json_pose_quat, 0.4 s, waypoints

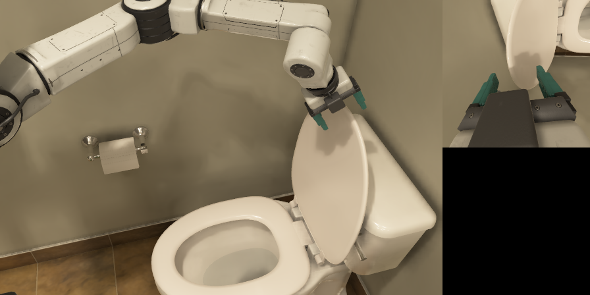R 337 -707 931, 10 -55 -83, 8 84 -54, 84. Camera -299 -262 1562, 68 -17 -71, -25 -97 -1
{"arm": {"position": [0.337, -0.707, 0.931], "rotation": [0.057, 0.025, 0.957, -0.284], "gripper": 0.084}}

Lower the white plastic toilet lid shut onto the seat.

{"arm": {"position": [0.343, -0.732, 0.887], "rotation": [0.058, 0.024, 0.957, -0.283], "gripper": 0.046}}
